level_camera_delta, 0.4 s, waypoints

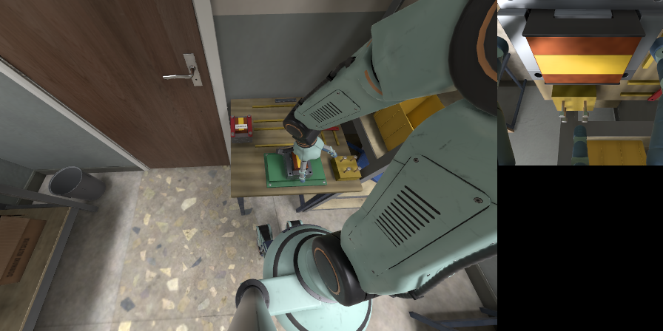R 231 554 281, 39 92 2, 42 -20 89, 142, tips 0 -83 146, 70 41 147, -71 41 147. Base. Camera 1492, 0 91 42, 100 0 0

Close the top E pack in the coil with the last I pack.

R502463515499505503488t500510502i491494503m510494503 B500500500
